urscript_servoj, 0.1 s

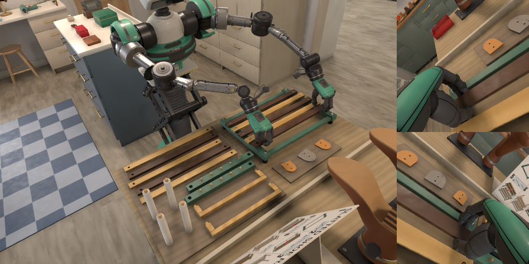R joints 80 -6 -84 41 42 -59 58, 666 79 71, 1 1 -100, 100 1 1, 23, tips 15 27 124, 24 65 125, 7 65 125, -10 42 56, -22 42 51. L joints 85 52 -94 58 85 -38 10, 665 417 72, 0 0 -100, -100 -1 0, 23, tips 15 -27 124, 24 -64 126, 7 -65 125, -10 -43 56, -22 -42 51. Torso joints 247. Base. Camera 1264 -509 839, -68 34 -65, 52 85 -11
servoj([1.4008, -0.1119, -1.4630, 0.7172, 0.7322, -1.0310, 1.0102]) # right
rq_move(194) # right
set_thumb([0.015, 0.027, 0.124]) # right
set_index([0.024, 0.065, 0.125]) # right
set_middle([0.007, 0.065, 0.125]) # right
set_ring([-0.010, 0.042, 0.056]) # right
set_little([-0.022, 0.042, 0.051]) # right
servoj([1.4853, 0.9131, -1.6357, 1.0136, 1.4792, -0.6707, 0.1707]) # left
rq_move(194) # left
set_thumb([0.015, -0.027, 0.124]) # left
set_index([0.024, -0.064, 0.126]) # left
set_middle([0.007, -0.065, 0.125]) # left
set_ring([-0.010, -0.043, 0.056]) # left
set_little([-0.022, -0.042, 0.051]) # left
set_torso([0.247])
set_base([0.000, 0.000, 0.0000])

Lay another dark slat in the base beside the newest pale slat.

servoj([1.3922, -0.1207, -1.4647, 0.6977, 0.7270, -1.0168, 1.0077]) # right
rq_move(233) # right
set_thumb([0.017, 0.045, 0.119]) # right
set_index([0.023, 0.056, 0.123]) # right
set_middle([0.006, 0.058, 0.122]) # right
set_ring([-0.010, 0.043, 0.056]) # right
set_little([-0.021, 0.041, 0.051]) # right
servoj([1.4762, 0.9096, -1.6351, 1.0105, 1.4775, -0.6630, 0.1716]) # left
rq_move(234) # left
set_thumb([0.017, -0.046, 0.119]) # left
set_index([0.023, -0.054, 0.123]) # left
set_middle([0.006, -0.057, 0.122]) # left
set_ring([-0.011, -0.042, 0.056]) # left
set_little([-0.021, -0.042, 0.051]) # left
set_base([0.000, 0.000, 0.0001])
